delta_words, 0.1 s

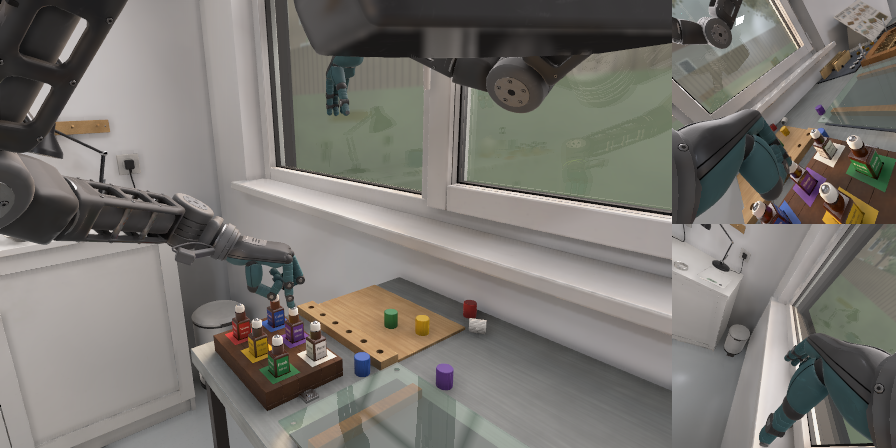R 6 12 1035, 0 100 0, -27 0 96, 96, tips 15 -12 123, 21 106 124, 4 106 125, -13 107 122. L -93 327 690, 32 95 4, -94 32 -9, 0, tips 21 -44 80, 17 -48 125, 6 -44 74, -10 -40 66. Camera 432, -1 27 96, 100 3 0

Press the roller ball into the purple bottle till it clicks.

R up 1 tipaway 0 L right 5 up 10 near 5 tipleft 1t500500500i500500500m500500500r500500500
